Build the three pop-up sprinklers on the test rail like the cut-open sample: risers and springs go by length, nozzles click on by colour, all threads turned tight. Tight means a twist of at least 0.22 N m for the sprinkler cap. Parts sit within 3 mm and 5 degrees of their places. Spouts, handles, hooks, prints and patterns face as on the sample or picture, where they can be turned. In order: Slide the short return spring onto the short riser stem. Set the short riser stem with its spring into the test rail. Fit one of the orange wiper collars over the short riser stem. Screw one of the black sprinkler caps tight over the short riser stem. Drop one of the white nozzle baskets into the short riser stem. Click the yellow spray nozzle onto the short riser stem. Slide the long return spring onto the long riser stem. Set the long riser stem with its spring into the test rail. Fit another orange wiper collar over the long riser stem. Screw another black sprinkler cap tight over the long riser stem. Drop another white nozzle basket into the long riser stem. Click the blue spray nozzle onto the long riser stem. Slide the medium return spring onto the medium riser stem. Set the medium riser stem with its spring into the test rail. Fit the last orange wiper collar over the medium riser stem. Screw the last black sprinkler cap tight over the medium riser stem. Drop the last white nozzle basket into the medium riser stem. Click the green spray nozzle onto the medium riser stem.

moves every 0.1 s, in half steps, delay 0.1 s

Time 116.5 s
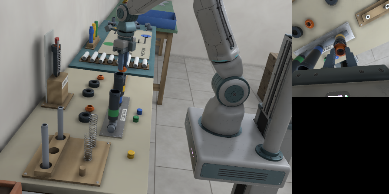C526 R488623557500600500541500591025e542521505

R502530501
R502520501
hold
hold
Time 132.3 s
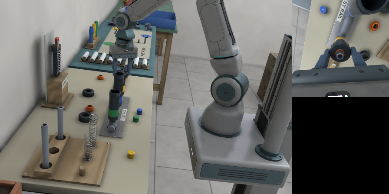C526 R487629558500600500405500469053e548520520

R500500500501606498500
R500500500501606498500
R500500500501608498500
R500500500501608498500
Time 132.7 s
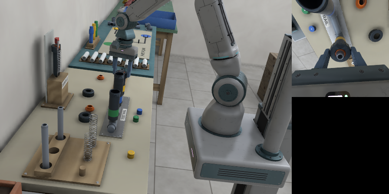C526 R487629558499600500411499546053e546520516

R498498499500608497500
R498498499498606499500
R498498499498606499500
R498498499498608499500
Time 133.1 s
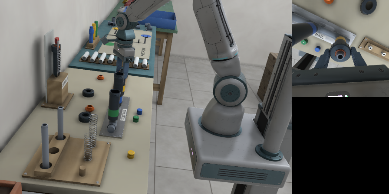C526 R487629557500600500470500595053e544521512

R499498502500608500500e481506476
R499498502500608500500
R499498502498608499500
R499498502500606500500
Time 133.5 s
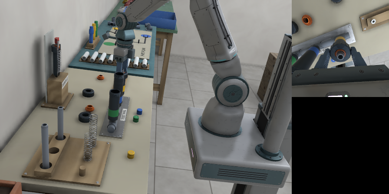C526 R487629557500600500548500588053e540522507

R499498502500606500500
R499498502500608500500
R499498502500608500500
R497498503500608500500e477514469
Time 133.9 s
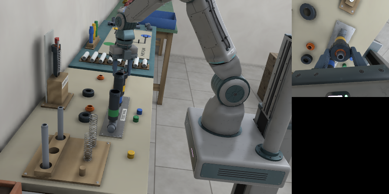C526 R487629557500600500596500527053e536524502

R497498503500608500500
R497498503501606498500
R497498503501606498500
R499496504501608498500
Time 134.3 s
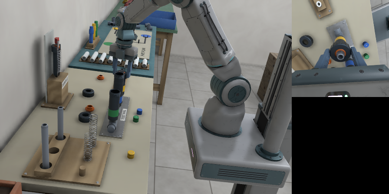C526 R487629557500600499587500451053e531528495

R499496504501608498500e469526462
R499496504501608498500
R499496504500608500500
R499496504502608501500
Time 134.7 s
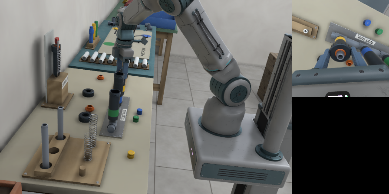C526 R487629557500600500525500403053e525533488

R499496504502606501500
R499496504500600500510e468538470
R499496504500564500500
R500498503501524498500
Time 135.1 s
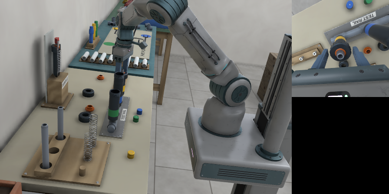C526 R487629557500600500460499408063e519540482

hold
R502500501500500500500
hold
hold
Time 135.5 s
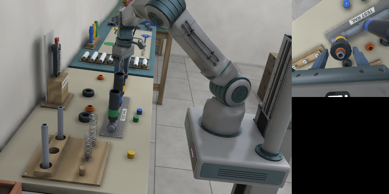C526 R487629558500600500458500409063e519540482

hold
hold
R500502500500456500500
R501502498500412500500
R501498498500394500500
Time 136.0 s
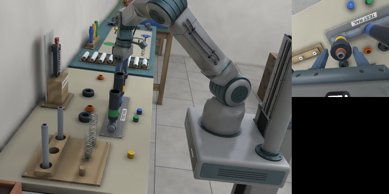C526 R487629558500600500488500401063e522537485

R500498500500392500500
R500500500500392500500
R500500500500394500500e527474529
R500500500500394500500
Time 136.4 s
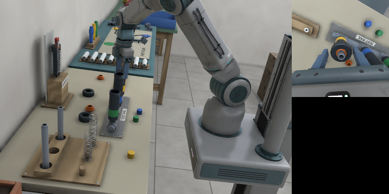C526 R487629558500600500563500422063e528530492

R498500499500394500500
R500500500500394500500
R501500498498392499500
R501500498498392499500
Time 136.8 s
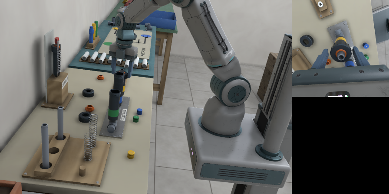C526 R487629557500600500600500491063e534526499

R500500500500394500500e519488524
R500500500499394502500
R500500500500394500500
R500500500500394500500
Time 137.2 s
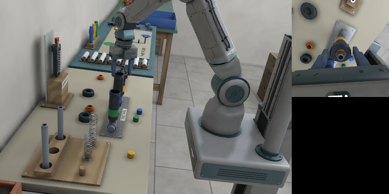C526 R487629558500600500576500565063e538523505

R500500500500392500500
R500500500500392500500
R500500500500394500500
R501500498497394500500
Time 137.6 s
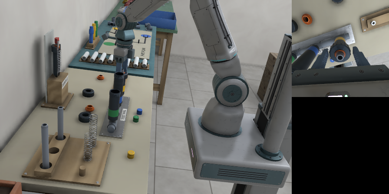C526 R487629558500600501507499600063e542521510

R500500500497394500500e510498516
R500500500500394500500
R500500497502392501500
R500500500500392500500
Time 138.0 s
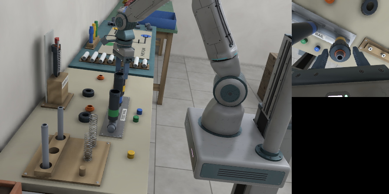C526 R487629557500600500434500575063e545521514

R500500500499394502500
R498500499499394502500
R500500500500392500500
R500500500500392500500
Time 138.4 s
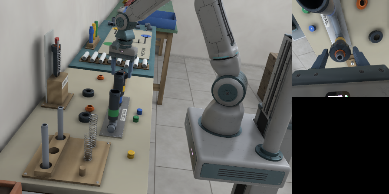C526 R487629558500600500400500505063e547520518

R500500500499400502500
R500498500499438502500
R500500500500476500500
hold
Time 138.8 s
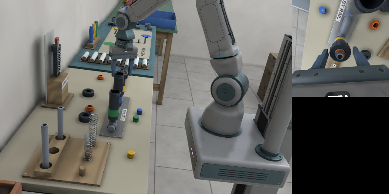C526 R487629558500600500410500457063e549520521

hold
R503498500500502500484
hold
R498500499
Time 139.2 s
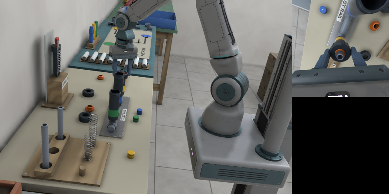C526 R487629558500600500409500458053e549520521

hold
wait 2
R500500500500542500500
R500500500500586500500
R500500500500604500500e486500477
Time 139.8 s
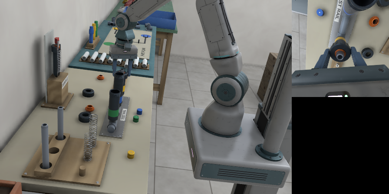C526 R487629558500600500401500487053e548520519

R500500500501604498500
R498500499501604498500
R498500499501604498500
R498500499501604498500
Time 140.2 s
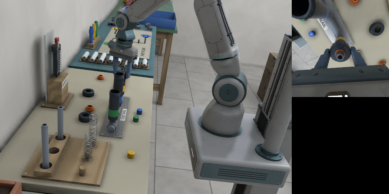C526 R487629558500600500420500560053e545520515

R498500499498606499500
R498500499500606500500
R497500500500604500500
R499500502500604500500
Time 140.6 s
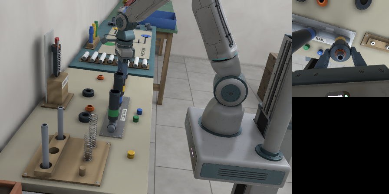C526 R487629557500600500486500599053e543521511

R499500502500604500500
R499500502500604500500
R499500502500604500500e478510473
R499498502500606500500
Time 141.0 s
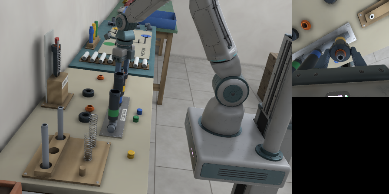C526 R487630557500600500559500581053e539522506

R499498502500606500500
R499498502500604500500
R497498503500604500500
R497498503500604500500
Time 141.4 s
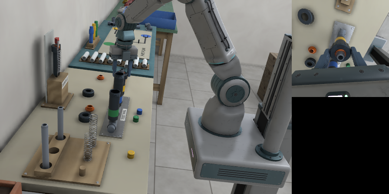C526 R487630557500600500599500516053e535525501

R497498503500604500500
R497498503500604500500e471520467
R499498504501606498500
R499498504501606498500
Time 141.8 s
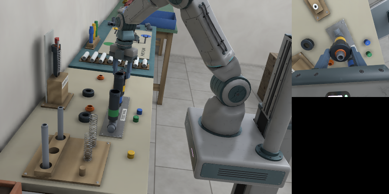C526 R487630557500600500582500442053e530529494

R499498504501604498500
R499498504500604500500
R499496504500602500500
R499496504500586500500
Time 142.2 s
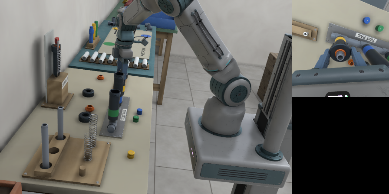C526 R487630557500600500518500402053e524534487

R499496504500570500500
R499496504500558500500e479524482
R499496504500550500500
R499496504500540500500
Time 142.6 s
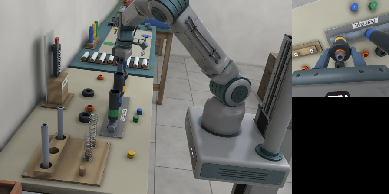C526 R487630557500600500473500404053e520539483

R499496504500534500500
R502496504501522498500
hold
hold
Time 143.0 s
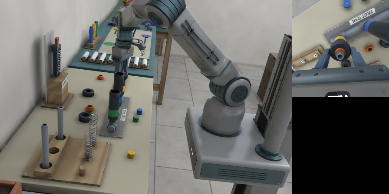C526 R487630557500600500460500408053e519540482

R503496503500504500511
hold
hold
hold
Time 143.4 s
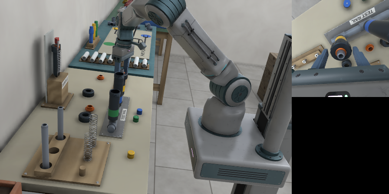C526 R487630558500600500459500409064e519540483

R500498500
R500476500500498500500
R500452500500494500500
R499440507500484500500
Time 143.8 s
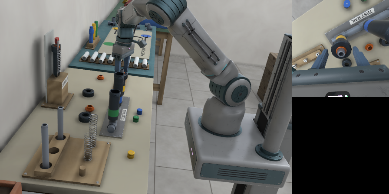C526 R487625558500600500460500408064e521538482

R500442521500472500466
R499462544500466500500
R500484561500464500500
R498504570500464500500
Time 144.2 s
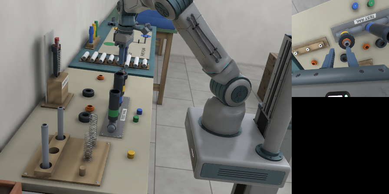C526 R487616566500600500483500402030e523535490

R499516571500464500500
R499522568500464500500
R499524568500464500500
R499526568500464500500e480526559
